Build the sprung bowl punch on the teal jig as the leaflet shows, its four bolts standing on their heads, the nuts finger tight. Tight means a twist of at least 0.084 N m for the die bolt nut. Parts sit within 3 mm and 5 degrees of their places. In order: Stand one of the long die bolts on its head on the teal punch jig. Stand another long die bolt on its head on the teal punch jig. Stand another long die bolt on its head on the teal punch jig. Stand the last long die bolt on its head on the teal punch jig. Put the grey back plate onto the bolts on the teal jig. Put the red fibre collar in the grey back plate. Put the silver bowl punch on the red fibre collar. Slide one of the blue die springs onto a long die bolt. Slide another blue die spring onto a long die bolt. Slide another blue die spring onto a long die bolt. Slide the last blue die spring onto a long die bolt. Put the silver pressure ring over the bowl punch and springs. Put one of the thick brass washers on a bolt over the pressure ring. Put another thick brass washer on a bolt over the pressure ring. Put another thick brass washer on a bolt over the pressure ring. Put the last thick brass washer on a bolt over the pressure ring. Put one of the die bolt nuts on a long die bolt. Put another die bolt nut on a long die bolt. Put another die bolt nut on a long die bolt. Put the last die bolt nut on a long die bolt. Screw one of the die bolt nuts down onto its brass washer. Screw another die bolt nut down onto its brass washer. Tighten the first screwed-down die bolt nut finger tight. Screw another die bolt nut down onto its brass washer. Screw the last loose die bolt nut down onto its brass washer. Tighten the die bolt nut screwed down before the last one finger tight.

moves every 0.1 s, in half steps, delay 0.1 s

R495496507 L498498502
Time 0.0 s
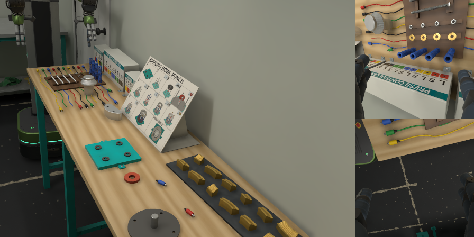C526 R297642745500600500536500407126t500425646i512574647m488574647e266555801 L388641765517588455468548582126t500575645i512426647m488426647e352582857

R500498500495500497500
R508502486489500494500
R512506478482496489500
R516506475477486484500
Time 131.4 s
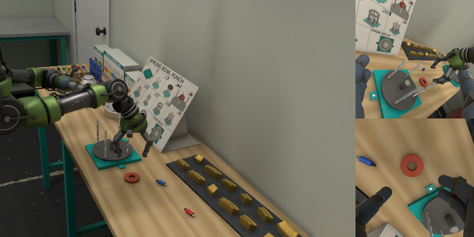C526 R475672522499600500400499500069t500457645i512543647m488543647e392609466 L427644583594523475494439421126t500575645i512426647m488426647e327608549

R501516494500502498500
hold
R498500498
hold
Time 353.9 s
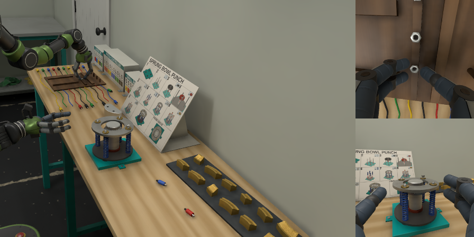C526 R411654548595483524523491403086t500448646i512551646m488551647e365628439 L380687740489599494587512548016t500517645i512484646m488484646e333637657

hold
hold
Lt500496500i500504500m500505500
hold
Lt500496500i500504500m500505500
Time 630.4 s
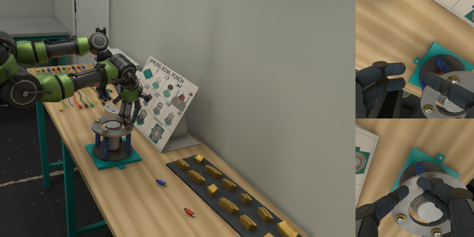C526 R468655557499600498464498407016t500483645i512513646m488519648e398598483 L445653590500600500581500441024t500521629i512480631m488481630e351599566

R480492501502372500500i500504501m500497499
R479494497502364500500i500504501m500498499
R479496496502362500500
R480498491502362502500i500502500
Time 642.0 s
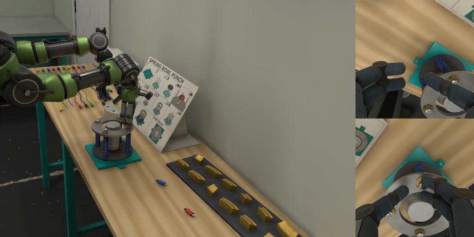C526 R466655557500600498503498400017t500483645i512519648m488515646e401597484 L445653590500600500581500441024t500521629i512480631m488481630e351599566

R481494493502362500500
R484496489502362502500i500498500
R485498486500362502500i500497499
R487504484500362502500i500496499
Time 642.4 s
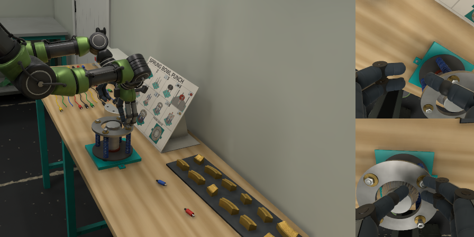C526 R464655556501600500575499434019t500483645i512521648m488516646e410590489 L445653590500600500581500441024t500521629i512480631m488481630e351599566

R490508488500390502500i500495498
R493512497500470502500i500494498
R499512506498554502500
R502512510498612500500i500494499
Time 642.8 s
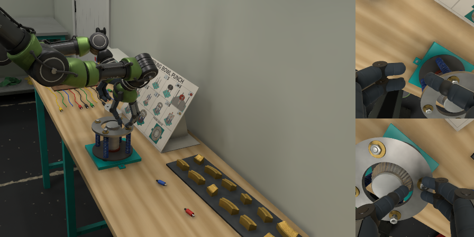C526 R463656555500600500592500460017t500483645i512518647m488516646e413586493 L445653590500600500581500441024t500521629i512480631m488481630e351599566

R506510511500634500500
R508510511502640502500i500495499m500501501
R512508510502642502500m500501502
R514508508502642502500
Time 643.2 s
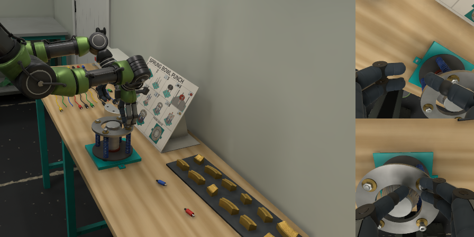C526 R465656557500600499537499407016t500483645i512515646m488516645e405594486 L445653590500600500581500441024t500521629i512480631m488481630e351599566

R513506504502640500500
R514502500504640499500i500499500
R512496500504614497500i500501501
R500490502504534497500i500503502m500498500
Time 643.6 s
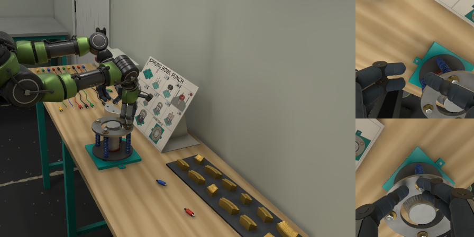C526 R468656557499600498461498408015t500483645i512511645m488518648e398598483 L445653590500600500581500441024t500521629i512480631m488481630e351599566

R490486504504448497500i500504502m500497500
R482488503504390499500
R480492501502368500500i500503501m500497499
R477496498502364500500i500502500m500499499
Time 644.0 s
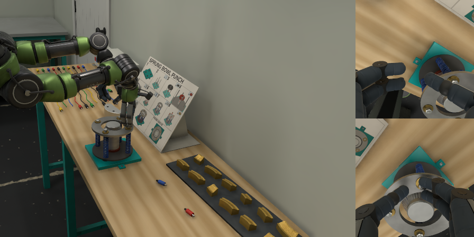C526 R466655557500600499504499400016t500483645i512516647m488516647e401597483 L445653590500600500581500441024t500521629i512480631m488481630e351599566

R479496496502362500500m500500499
R480496489502364502500
R483498487500362502500m500501500
R487502484500362502500i500496499
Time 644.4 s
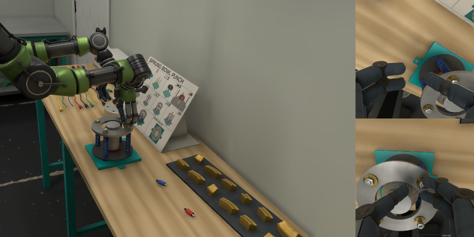C526 R464655556501600500575499434018t500483645i512520648m488515647e409590489 L445653590500600500581500441024t500521629i512480631m488481630e351599566

R490508488500390502500
R493512497500470502500i500494498
R499512506498554502500i500495498
R504512511498612500500i500494498
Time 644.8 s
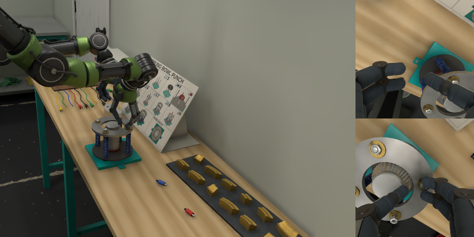C526 R463656555501600500592499460017t500483645i512518647m488515646e413586493 L445653590500600500581500441024t500521629i512480631m488481630e351599566

R506510511500634502500m500501501
R508510511502640502500
R512510508502642502500
R513508506502642500500i500498500
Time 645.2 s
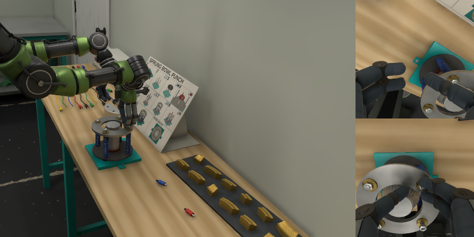C526 R465656557500600499537499407015t500483645i512514645m488516646e405594486 L445653590500600500581500441024t500521629i512480631m488481630e351599566

R515508504502640500500i500499501
R514502500502640500500m500501502
R512496498504614499500i500500501m500502502
R502492502504534497500i500502501
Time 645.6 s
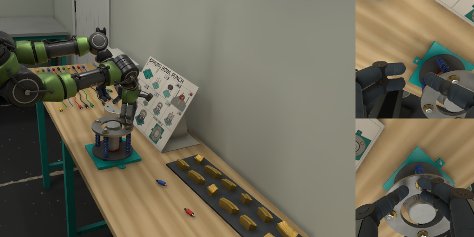C526 R468656557499600498461498408015t500483645i512513646m488516647e398598483 L445653590500600500581500441024t500521629i512480631m488481630e351599566

R490490504504448497500
R482490503504390499500i500502500
R480492499502368500500
R479494497502364500500i500501500m500500499
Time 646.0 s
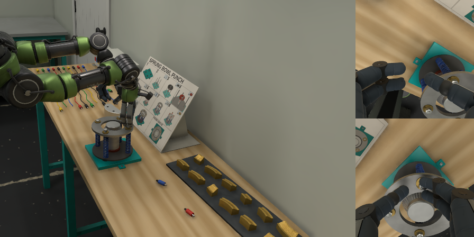C526 R466655557500600499504499400017t500483645i512516647m488517648e401597484 L445653590500600500581500441024t500521629i512480631m488481630e351599566

R479496494502362500500m500499499
R480496491502364502500
R484498489502362502500i500497499
R487504486500362502500i500495498
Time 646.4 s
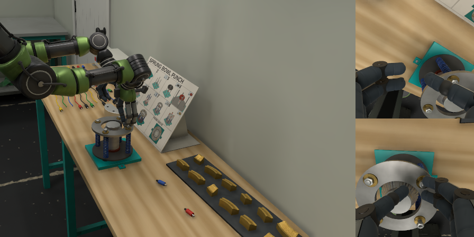C526 R464655556501600500575499434019t500483645i512521648m488516647e409590489 L445653590500600500581500441024t500521629i512480631m488481630e351599566

R489508486500390502500i500494498
R493512495498470502500i500493498
R499512504498554500500
R504512511498612500500i500494498
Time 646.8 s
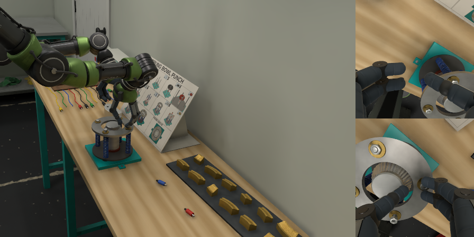C526 R463656555501600500592499461017t500483645i512517647m488516646e413586493 L445653590500600500581500441024t500521629i512480631m488481630e351599566

R506512511500634500500i500495499
R508510511502640502500
R512510508502642502500m500500501
R513508506502642502500
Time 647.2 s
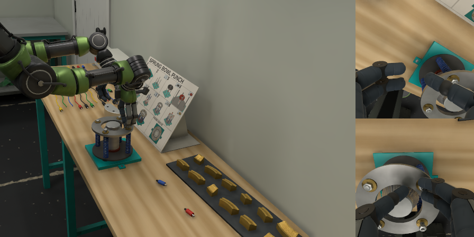C526 R465656557501600499537498407015t500483645i512513645m488516646e405594486 L445653590500600500581500441024t500521629i512480631m488481630e351599566

R513508504502640500500i500500501
R514502500504640499500i500502501
R512496498504614497500m500499501
R500490502504534497500i500505502m500499501
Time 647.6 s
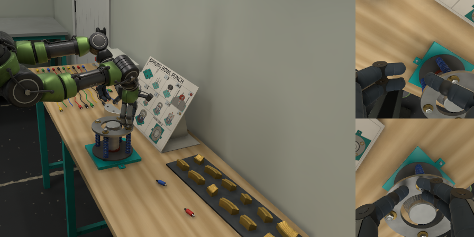C526 R468656557499600498461498408015t500483645i512512645m488517647e398598483 L445653590500600500581500441024t500521629i512480631m488481630e351599566

R490488504504450499500i500505502
R482490503502390500500
R480492499502368500500i500503501
R477496498502364500500i500502500m500500499
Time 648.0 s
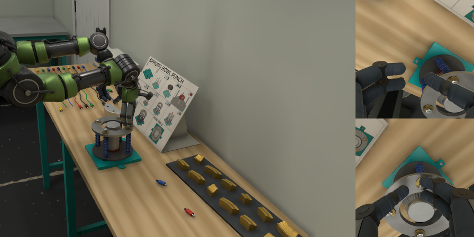C526 R466655557500600498504498400017t500483645i512517647m488516647e401596484 L445653590500600500581500441024t500521629i512480631m488481630e351599566

R479496494504362499500
R482496491502362502500
R483498487502362502500i500498499
R487502486500364502500i500496499
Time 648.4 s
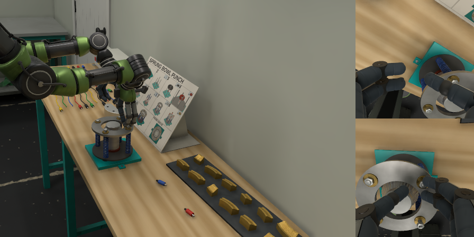C526 R464655556501600500575499434019t500483645i512521648m488516646e410590489 L445653590500600500581500441024t500521629i512480631m488481630e351599566

R489506484500376502500
R492506489498416502500i500493498
hold
R495502495i500494498
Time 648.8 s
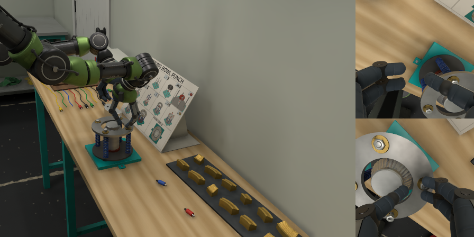C526 R463656554500600500599500484018t500483645i512519647m488516646e415583496 L445653590500600500581500441024t500521629i512480631m488481630e351599566

R495502497500498500500i500493498
hold
Ri500492498
Ri500491498m500500501
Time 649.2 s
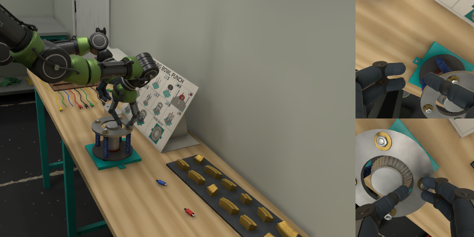C526 R463656554500600500599500485018t500483645i512519647m488516646e415583496 L445653590500600500581500441024t500521629i512480631m488481630e351599566

R498506502500534500500
R499510508500578500500i500491497
R502512512500616500500i500491497
R504512513500634500500i500492497
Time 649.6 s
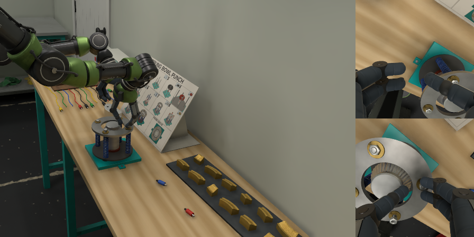C526 R464656555501600500589499453016t500483645i512515646m488516646e413587492 L445653590500600500581500441024t500521629i512480631m488481630e351599566

R506512513500640502500
R508510511502640502500
R512508508502640502500i500498499
R513506504502640500500i500500501
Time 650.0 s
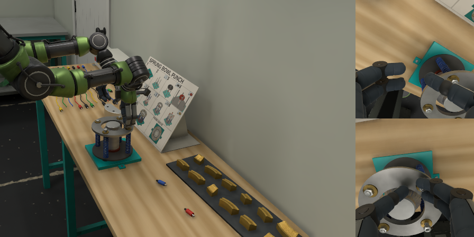C526 R466657557500600498528498404014t500483645i512509644m488518647e404594485 L445653590500600500581500441024t500521629i512480631m488481630e351599566

R513500502502642500500i500503502
R514496498504638497500i500505503m500497500
R506490501506576497500i500507503m500496499
R497486505506488497500i500509503
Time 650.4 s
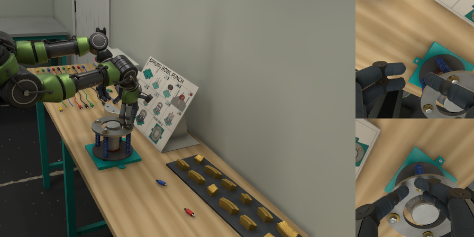C526 R468657557499600498456498410015t500483645i512509645m488519648e397598483 L445653590500600500581500441024t500521629i512480631m488481630e351599566

R487486504504414499500i500509503m500495499
R480490503502378500500i500508502m500495499
R479494497502366500500i500506501m500498499
R479496496502362500500m500501500
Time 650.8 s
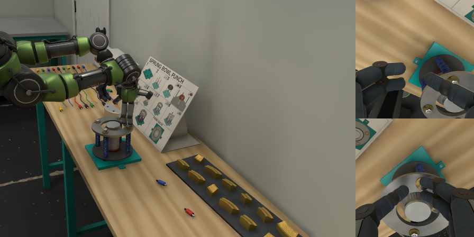C526 R466655557500600499513499401016t500483645i512518647m488514647e402596484 L445653590500600500581500441024t500521629i512480631m488481630e351599566

R480498491502362502500
R482498489500362502500
R487500486500364502500i500499499
R489504484500366502500i500497499
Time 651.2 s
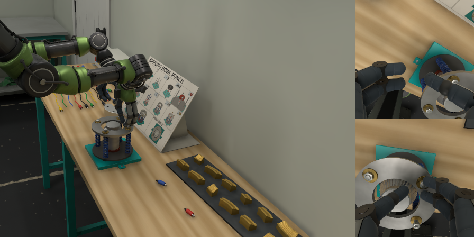C526 R463655556501600500581499442019t500483645i512521648m488515647e411589490 L445653590500600500581500441024t500521629i512480631m488481630e351599566

R492510489500428502500i500496499
R496512501500514502500i500496499
R502514510500590500500i500496499m500501500
R506512513500626500500i500496500
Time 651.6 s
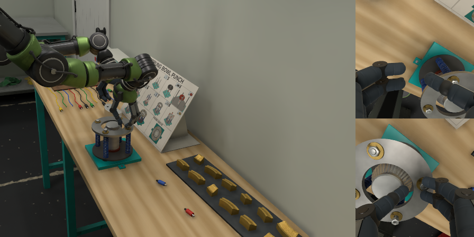C526 R463656555501600500588499453017t500483645i512518646m488515646e413587492 L445653590500600500581500441024t500521629i512480631m488481630e351599566

R508512511500638502500i500496500m500502501
R510510510502640502500
R512510508502642502500m500503502
R513510506502642500500
